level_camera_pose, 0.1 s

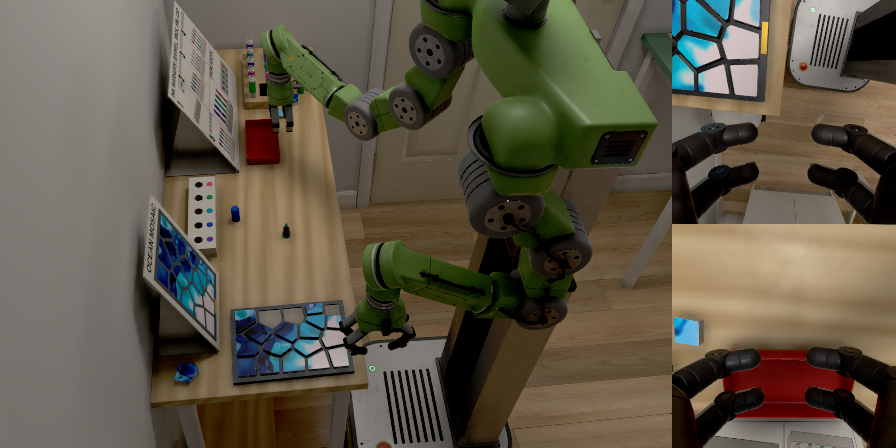R -98 1234 1444, 0 100 -1, 17 -1 -99, 34, tips 18 -25 131, 18 25 131, -18 24 130, -18 -25 131. L 128 1175 723, 0 100 0, 98 0 21, 40, tips 19 28 131, 18 -28 130, -18 -28 131, -18 28 130. Base. Camera 1302, 3 75 66, 100 -4 0
R475809611500600499517499401034t500500500i500500500m500500500r500500500 L532794431500600500598500521040t500500500i500500500m500500500r500500500 B500500500

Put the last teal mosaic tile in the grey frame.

R478809625500600500510500400034
